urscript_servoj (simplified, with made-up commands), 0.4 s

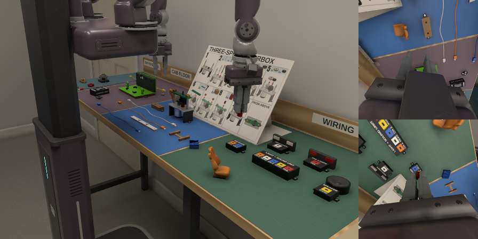R joints 48 35 30 111 1 5 -116, 266 -415 157, 0 1 -100, -92 38 1, 9. L joints -12 31 38 111 -48 0 -55, 336 129 152, 1 -1 -100, -91 42 -1, 30. Torso joints 910. Base. Camera -404 -1040 464, 55 76 -36, 81 -58 1
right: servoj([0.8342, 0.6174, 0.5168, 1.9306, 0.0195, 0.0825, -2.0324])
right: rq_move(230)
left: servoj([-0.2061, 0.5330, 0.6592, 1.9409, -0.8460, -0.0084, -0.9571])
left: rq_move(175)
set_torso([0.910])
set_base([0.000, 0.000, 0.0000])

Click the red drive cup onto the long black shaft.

right: servoj([0.5215, 0.3505, 0.8819, 1.8998, 0.2286, 0.0158, -1.9302])
right: rq_move(254)
left: servoj([0.0138, 0.5618, 0.6169, 1.9532, -0.8065, -0.0088, -0.9146])
set_base([0.000, 0.000, -0.0001])
